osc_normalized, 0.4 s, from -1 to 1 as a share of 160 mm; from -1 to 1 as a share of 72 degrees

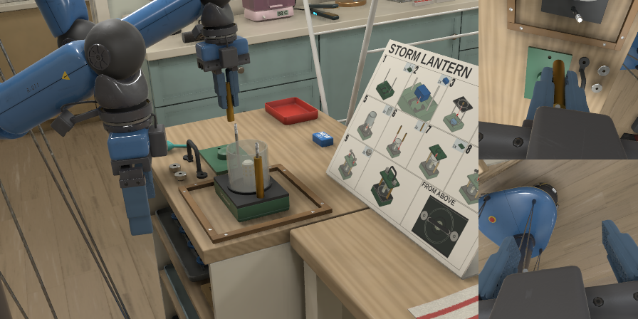R 312 -334 160, 1 0 -100, 0 -100 0, 94. L 467 64 173, 3 -1 -100, -97 -25 -2, 14. Base. Camera 404 -1068 539, 6 91 -40, 99 -10 -8

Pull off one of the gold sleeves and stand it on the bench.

[0.000, 0.000, 0.000, 0.000, 0.000, 0.000, -1.00, -0.043, 0.540, -0.253, 0.000, 0.011, 0.000, 0.99, 0.000, 0.000, 0.000]
